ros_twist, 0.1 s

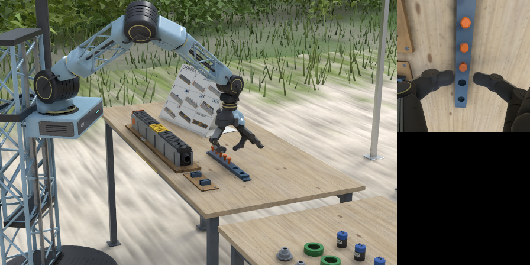R 741 80 72, 0 1 -100, 86 52 1, 30, tips 0 -28 158, 30 125 157, 0 25 160, -30 125 156. Base. Camera 989 -2410 925, -14 94 -30, 99 15 0

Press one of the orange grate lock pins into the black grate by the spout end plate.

twist: {linear: {x: -0.001, y: 0.003, z: -0.032}, angular: {x: 0.00, y: 0.00, z: 0.00}}
gripper: {position: 0.030}
thumb: {thumb_x: 0.000, thumb_y: 0.000, thumb_z: 0.000}
index: {index_x: 0.000, index_y: 0.000, index_z: 0.000}
middle: {middle_x: 0.000, middle_y: 0.000, middle_z: 0.000}
ring: {ring_x: 0.000, ring_y: 0.000, ring_z: 0.000}
cmd_vel: {linear: {x: 0.000, y: 0.000}, angular: {z: 0.00}}
